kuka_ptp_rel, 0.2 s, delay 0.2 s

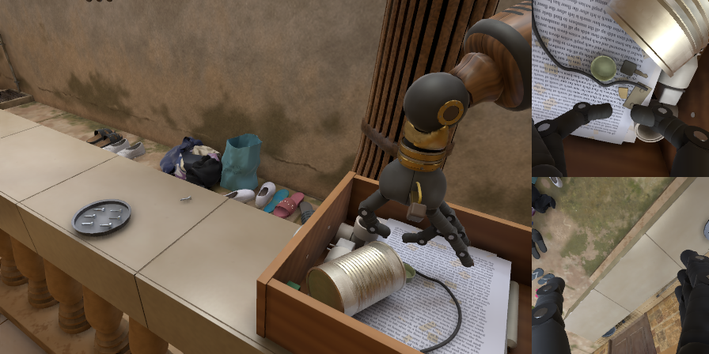R joints 51 0 60 0 -111 -90, 699 -237 414, 0 0 -100, 0 100 0, 126, tips 0 -75 145, 23 74 147, 0 74 147, -23 74 147. L joints -39 44 99 -140 58 -28, 211 470 100, 0 0 -100, 82 -58 0, 18, tips 0 20 129, 23 -102 129, 0 -16 130, -23 -102 129. Torso joints 945. Camera 527 836 483, -21 -82 -53, -97 23 2

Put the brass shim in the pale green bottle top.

R: PTP_REL {A1 0.03, A2 -0.07, A3 -0.06, A4 -0.08, A5 0.02, A6 0.02}
L: PTP_REL {A1 1.97, A2 -2.54, A3 -3.46, A4 -1.03, A5 -0.72, A6 -3.05}
L: GRIP(17.6)
